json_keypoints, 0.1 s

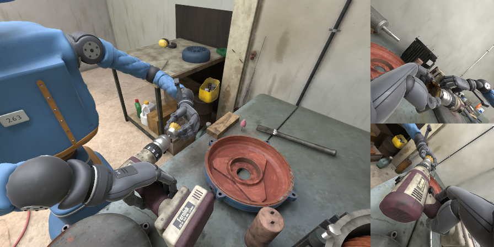R 650 113 965, 32 17 -93, 1 98 18, 19, tips 16 29 122, 25 63 123, 6 66 125, -15 74 121. L 535 286 991, 15 -99 -7, -98 -14 -10, 32, tips 17 -22 123, 26 -71 124, 6 -71 124, -14 -43 56. Camera 838 18 1352, -54 55 -64, 71 70 1
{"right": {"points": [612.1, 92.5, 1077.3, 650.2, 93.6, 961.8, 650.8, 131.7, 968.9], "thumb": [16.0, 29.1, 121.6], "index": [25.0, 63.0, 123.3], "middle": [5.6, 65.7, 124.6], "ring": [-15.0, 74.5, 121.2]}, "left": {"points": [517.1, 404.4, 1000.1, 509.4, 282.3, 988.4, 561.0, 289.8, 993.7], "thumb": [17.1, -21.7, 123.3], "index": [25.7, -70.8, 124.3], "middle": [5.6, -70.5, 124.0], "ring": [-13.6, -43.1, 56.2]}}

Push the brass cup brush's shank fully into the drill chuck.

{"right": {"points": [611.5, 90.6, 1083.1, 649.9, 100.4, 969.2, 650.2, 123.6, 973.8], "thumb": [22.2, 64.8, 106.3], "index": [23.0, 42.6, 116.1], "middle": [5.6, 54.7, 119.9], "ring": [-15.0, 67.8, 119.9]}, "left": {"points": [516.5, 404.7, 1000.7, 514.9, 283.6, 989.6, 553.7, 289.1, 993.7], "thumb": [17.6, -26.7, 122.3], "index": [25.7, -68.3, 123.8], "middle": [5.6, -68.0, 123.5], "ring": [-13.5, -43.1, 56.1]}}
